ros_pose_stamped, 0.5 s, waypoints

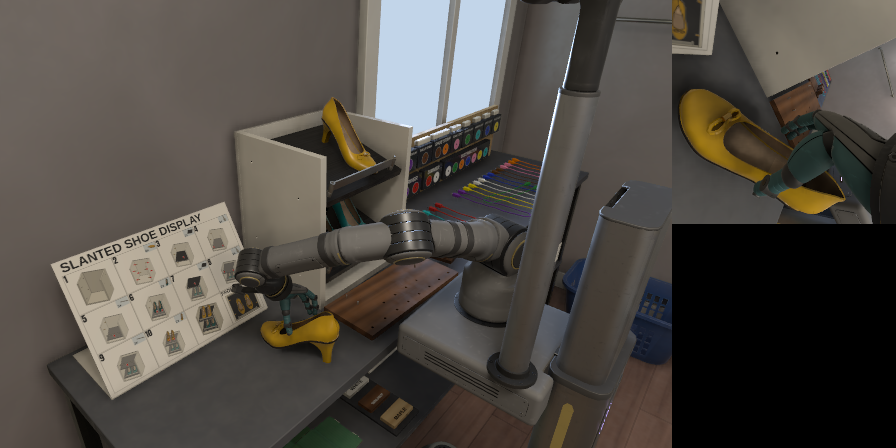R 382 269 82, -26 -4 -97, 14 -99 0, 73, tips 13 -3 105, 20 82 105, 5 82 105. Base. Camera -243 882 773, 58 -68 -45, -75 -66 2
pose: {position: {x: 0.3818, y: 0.2690, z: 0.0823}, orientation: {x: 0.989, y: 0.068, z: -0.130, w: 0.009}}
gripper: {position: 0.0727}
thumb: {thumb_x: 0.0130, thumb_y: -0.0032, thumb_z: 0.1046}
index: {index_x: 0.0198, index_y: 0.0820, index_z: 0.1054}
middle: {middle_x: 0.0052, middle_y: 0.0823, middle_z: 0.1053}
base: {forward: 0.0000, left: 0.0000, turn_left: 0.000}

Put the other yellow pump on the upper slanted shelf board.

pose: {position: {x: 0.3757, y: 0.2680, z: 0.0588}, orientation: {x: 0.989, y: 0.067, z: -0.130, w: 0.009}}
gripper: {position: 0.0543}
thumb: {thumb_x: 0.0131, thumb_y: 0.0065, thumb_z: 0.1046}
index: {index_x: 0.0198, index_y: 0.0721, index_z: 0.1053}
middle: {middle_x: 0.0052, middle_y: 0.0725, middle_z: 0.1053}
base: {forward: 0.0000, left: 0.0002, turn_left: 0.000}
